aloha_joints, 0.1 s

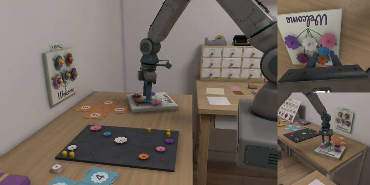R joints 15 35 -1 108 0 31 -48, 554 -140 858, 10 -4 -99, -54 84 -8, 45. Torso joints 500. Base. Camera 199 814 1175, 37 -89 -28, -93 -38 -2
[0.256, 0.618, -0.020, 1.884, 0.001, 0.536, -0.846, 0.41, 0.500, 0.000, 0.000, 0.000]

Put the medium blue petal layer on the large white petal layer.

[0.251, 0.642, -0.024, 1.886, -0.004, 0.506, -0.841, 0.41, 0.500, 0.000, 0.000, 0.000]
